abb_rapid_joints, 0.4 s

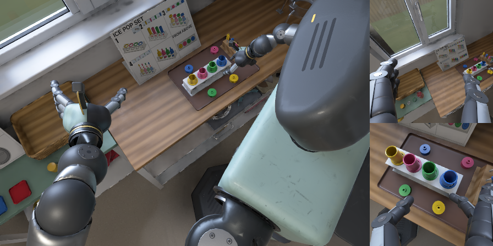R joints -42 52 18 112 -38 -24 150, 386 -450 915, 51 9 -86, 15 -99 -1, 70, tips 0 -45 145, 23 99 133, 0 43 146, -23 103 129. L joints 78 66 -42 144 -67 -12 -160, 498 121 1407, 70 -56 -45, -70 -65 -28, 126, tips 0 76 145, 23 -74 147, 0 -74 147, -23 -74 147. Torso joints 916. Base. Camera 130 212 1902, 25 -28 -93, -83 -56 -6
T_ROB_R: MoveAbsJ [-42.4,51.6,18.2,112.2,-38.1,-24.1,149.7], vmax, fine, tool0;
T_ROB_R: g_MoveTo 70.5;
T_ROB_R: Set_thumb [0.0,-45.0,144.9];
T_ROB_R: Set_index [23.0,98.8,132.5];
T_ROB_R: Set_middle [0.0,43.2,146.5];
T_ROB_R: Set_ring [-23.0,102.5,129.0];
T_ROB_L: MoveAbsJ [78.4,65.6,-41.5,143.9,-66.7,-12.1,-160.4], vmax, fine, tool0;
T_ROB_L: g_MoveTo 126.1;
T_ROB_L: Set_thumb [0.0,75.8,144.9];
T_ROB_L: Set_index [23.0,-74.1,146.5];
T_ROB_L: Set_middle [0.0,-74.1,146.5];
T_ROB_L: Set_ring [-23.0,-74.1,146.5];
Set_torso [916.0];
Set_base [0.0,0.0,0.0];

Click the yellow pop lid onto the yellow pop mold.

T_ROB_R: MoveAbsJ [-42.8,45.1,15.6,110.4,-31.8,-32.7,151.6], vmax, fine, tool0;
T_ROB_R: g_MoveTo 71.7;
T_ROB_R: Set_thumb [0.0,-46.0,144.9];
T_ROB_R: Set_index [23.0,102.3,129.1];
T_ROB_R: Set_ring [-23.0,101.9,129.6];
T_ROB_L: MoveAbsJ [78.4,65.5,-41.6,143.8,-66.7,-12.1,-160.5], vmax, fine, tool0;
